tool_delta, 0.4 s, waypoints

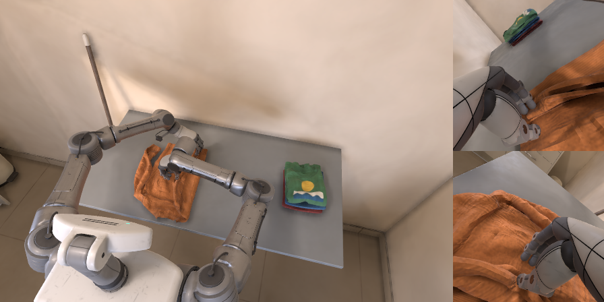R -236 1078 691, 14 99 -4, -96 14 25, 22, tips 15 32 134, 25 70 135, 6 70 135, -11 70 131. L -154 1077 839, 11 99 -2, -98 12 19, 26, tips 15 -30 134, 25 -72 135, 6 -72 135, -11 -72 131. Base. Camera 1104, 1 79 62, 100 -1 0

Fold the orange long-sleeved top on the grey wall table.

R500505497481500501508t500496500i500504500m500504500r500504500 L499510496481500500508t500504500i500496500m500496500r500496500 B500500500
